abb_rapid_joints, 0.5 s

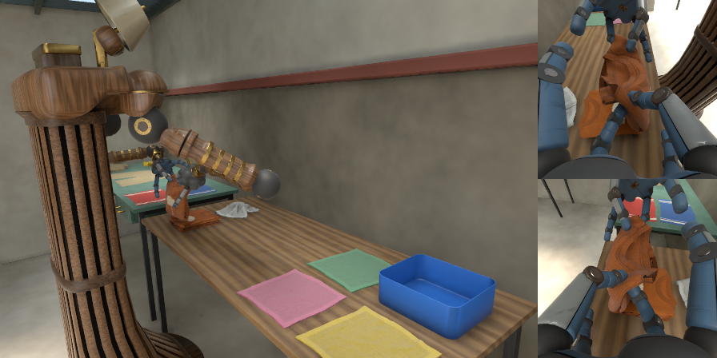R joints 38 61 -108 131 45 -38 143, 409 214 239, 3 87 -49, 75 -35 -56, 0, tips 0 -13 177, 116 0 177, 0 6 174, -116 0 177. L joints 106 64 -98 112 123 -86 45, 417 369 239, -3 -87 -48, -78 -28 56, 0, tips 0 13 177, 115 0 177, -1 -7 173, -116 0 177. Torso joints 381. Base. Camera -379 -1419 649, 62 75 -22, 77 -64 -4
T_ROB_R: MoveAbsJ [38.0,60.6,-107.7,131.4,45.2,-37.6,143.2], vmax, fine, tool0;
T_ROB_R: g_MoveTo 0.0;
T_ROB_R: Set_thumb [0.0,-12.8,177.4];
T_ROB_R: Set_index [115.6,0.2,177.0];
T_ROB_R: Set_middle [-0.3,6.4,173.5];
T_ROB_R: Set_ring [-115.9,0.2,176.7];
T_ROB_L: MoveAbsJ [105.8,63.7,-98.3,112.4,123.2,-86.4,45.1], vmax, fine, tool0;
T_ROB_L: g_MoveTo 0.1;
T_ROB_L: Set_thumb [0.0,12.6,176.9];
T_ROB_L: Set_index [115.3,0.0,177.0];
T_ROB_L: Set_middle [-1.2,-7.1,173.0];
T_ROB_L: Set_ring [-115.8,-0.2,176.9];
Set_torso [381.4];
Set_base [0.0,0.0,0.0];

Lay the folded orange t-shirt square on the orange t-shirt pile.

T_ROB_R: MoveAbsJ [38.2,59.7,-110.6,129.2,43.9,-36.3,142.8], vmax, fine, tool0;
T_ROB_R: Set_thumb [0.0,4.0,166.5];
T_ROB_R: Set_index [115.0,0.2,177.1];
T_ROB_R: Set_middle [0.1,-12.3,160.6];
T_ROB_R: Set_ring [-115.7,0.0,177.3];
T_ROB_L: MoveAbsJ [105.3,65.6,-102.8,111.3,122.1,-82.9,42.3], vmax, fine, tool0;
T_ROB_L: g_MoveTo 0.0;
T_ROB_L: Set_thumb [0.0,-3.2,166.6];
T_ROB_L: Set_index [115.4,0.0,176.5];
T_ROB_L: Set_middle [-0.3,10.5,161.0];
T_ROB_L: Set_ring [-115.2,-0.1,177.5];
